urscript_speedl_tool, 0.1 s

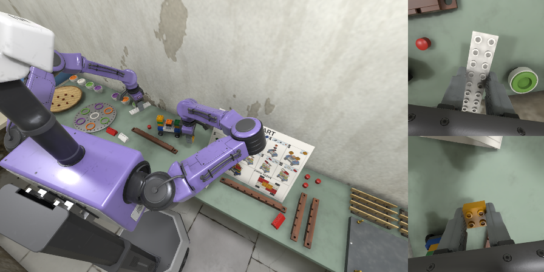R -71 788 592, 0 100 0, -21 0 -98, 31. L -384 810 839, 0 100 1, -65 0 76, 31. Base. Camera 896, 0 79 61, 100 0 0

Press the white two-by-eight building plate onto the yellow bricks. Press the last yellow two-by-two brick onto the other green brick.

speedl(in_tool([-0.174, -0.181, -0.107, 0.00, -0.02, -0.13]), a=5) # right
rq_move(255) # right
speedl(in_tool([0.165, 0.079, -0.040, 0.03, 0.01, 1.73]), a=5) # left
rq_move(199) # left
set_base([0.000, 0.000, 0.00])
